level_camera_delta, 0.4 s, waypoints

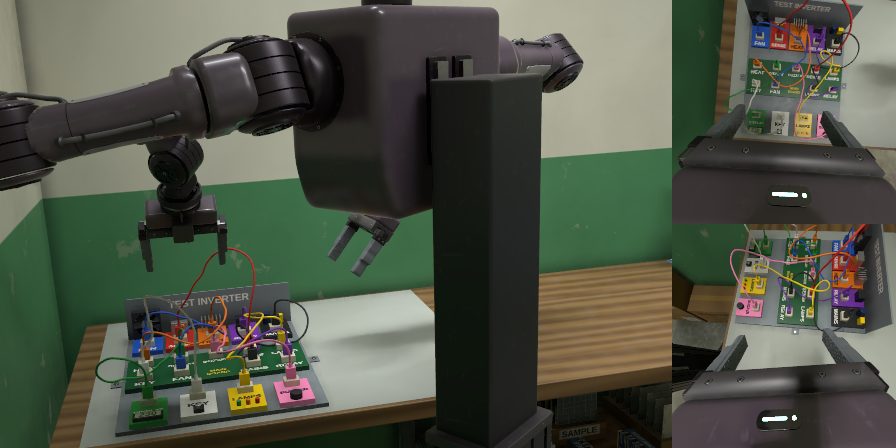R 1 398 1378, -60 77 -24, -38 0 93, 110. L -271 333 1207, -10 88 46, 98 0 21, 110. Base. Camera 1442, -1 23 97, 100 5 0

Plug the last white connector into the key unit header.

R500500500500500501500 L500496500500500500500 B500500500
